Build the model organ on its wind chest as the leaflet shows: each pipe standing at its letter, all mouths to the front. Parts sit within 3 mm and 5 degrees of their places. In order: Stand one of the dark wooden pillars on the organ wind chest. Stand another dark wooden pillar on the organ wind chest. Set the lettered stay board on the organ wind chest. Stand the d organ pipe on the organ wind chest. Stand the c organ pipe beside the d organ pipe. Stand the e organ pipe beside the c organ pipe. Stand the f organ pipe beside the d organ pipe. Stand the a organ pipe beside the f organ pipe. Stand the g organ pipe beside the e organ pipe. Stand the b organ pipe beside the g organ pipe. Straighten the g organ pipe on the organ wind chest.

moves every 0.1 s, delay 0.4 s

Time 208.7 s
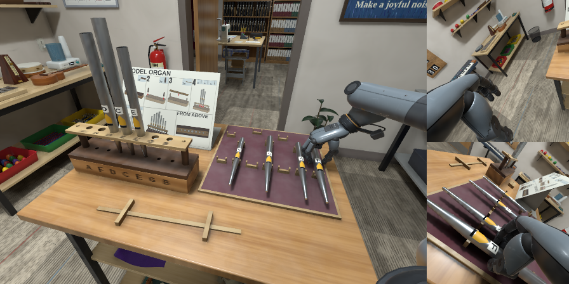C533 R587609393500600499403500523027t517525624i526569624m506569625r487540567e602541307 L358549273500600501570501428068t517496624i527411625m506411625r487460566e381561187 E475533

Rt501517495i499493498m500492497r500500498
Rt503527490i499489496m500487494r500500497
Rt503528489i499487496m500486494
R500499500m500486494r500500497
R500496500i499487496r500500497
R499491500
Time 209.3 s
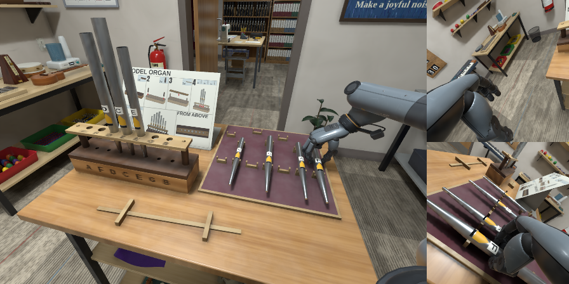C533 R587609393500600499403500523019t517530623i525566624m506566624r487540565e602541307 L358549273500600501570501428068t517496624i527411625m506411625r487460566e381561187 E475533

R499480499r500500497
R497470499502500499500
R490462497504500499500
R482458495506501498500r500501498
R473458493509501497500
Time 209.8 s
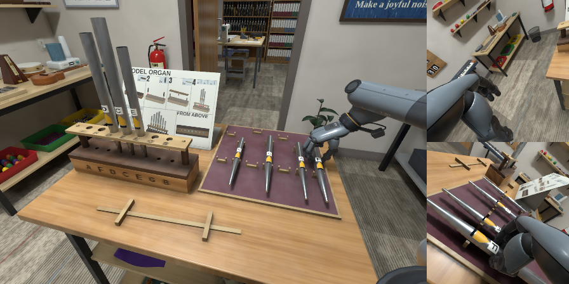C533 R587607393500600499403500523019t517531623i525566624m506566624r487540561e602540306 L358549273500600501570501428068t517496624i527411625m506411625r487460566e381561187 E475533

R465460492511500497500
R460464490511500497500r500501498
R457466489511501497500
R456468489512501497500
R455469489512500497500
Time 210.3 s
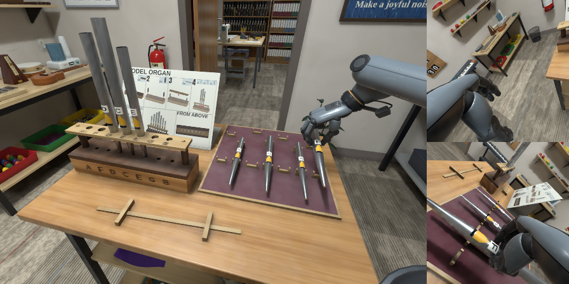C533 R577585391504599511403501524019t517531623i525566624m506566624r487541558e608533294 L358549273500600500570501428068t517496624i527411625m506411625r487460566e381561187 E475533

R454470488511500497500
R454471488512501497500
R454473488512501497500
R453474487511500497500
R452475487512500496500
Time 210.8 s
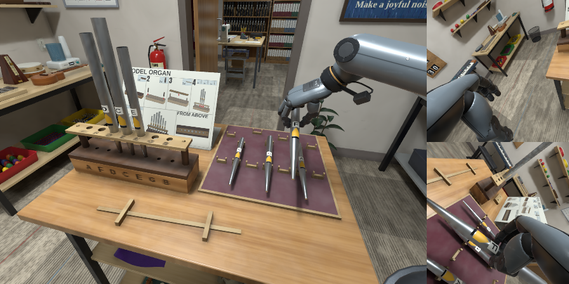C533 R554567385511594533403502526019t517531623i525566624m506566624r486542556e610531287 L358549273500600500570501428068t517496624i527411625m506411625r487460566e381561187 E475533

R452475488512501496500
R452476488511501497500
R451477488511500497500e483499529
R450478488512500497500e478497532
R450478487512500496500
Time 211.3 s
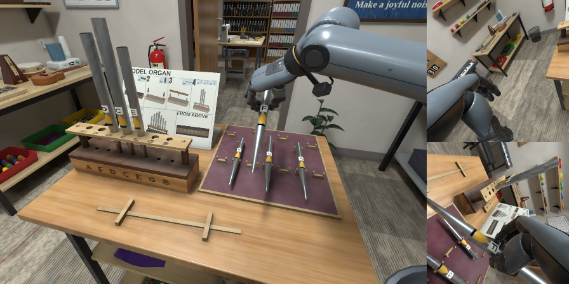C533 R528552378518583553404503528019t517531623i525566624m506566624r486542556e608530293 L358549273500600501570501428068t517496624i527411625m506411625r487460566e381561187 E475533

R450481488511500496500
R450480489512500497500
R449482490511500497500
R449483490511500496500
R448484490511500496500e451490523
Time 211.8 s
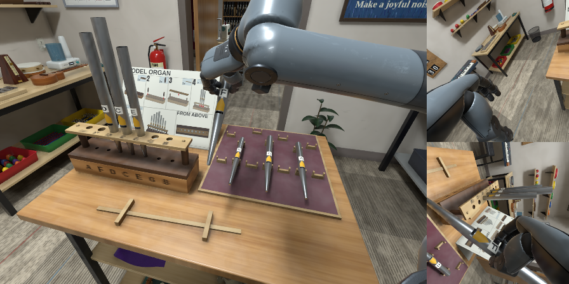C533 R501540372523569569405503530019t517531623i525566624m506566624r486542556e594529311 L358549273500600501570501428068t517496624i527411625m506411625r487460566e381561187 E475533

R448485490511500497500
R448486491512499497500
R448488493512499497500
R447489495511500497500
R447491496511500497500e447491498
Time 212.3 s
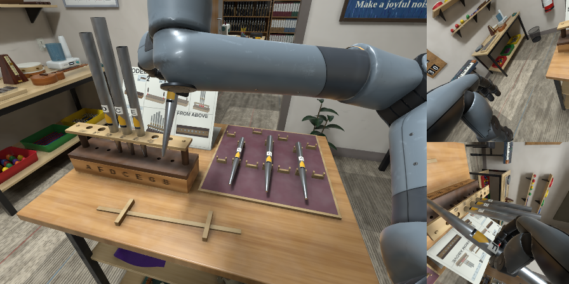C533 R470529366528550582405502531019t517531623i525566624m506566624r486542556e567525325 L358549273500600500570501428068t517496624i527411625m506411625r487460566e381561187 E475533

R446493498511499497500e449492493
R446495501511499497500e449497491
R447498505511499497500e450501488
R448501510512499497500
R452505516512499496500t504526490i499486496r500501500
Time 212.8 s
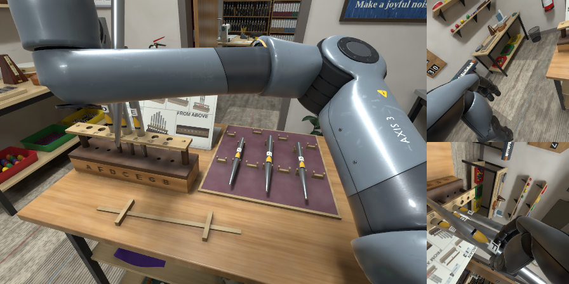C533 R444523363531532590405501532019t517531623i525566624m506566624r486542556e536521326 L358549273500600500570501428068t517496624i527411625m506411625r487460566e381561187 E475533

R458508523511499496500
R471512531509499497500
R484514535508499498500
R497514536505499499500e494513502
R505512532e502508505
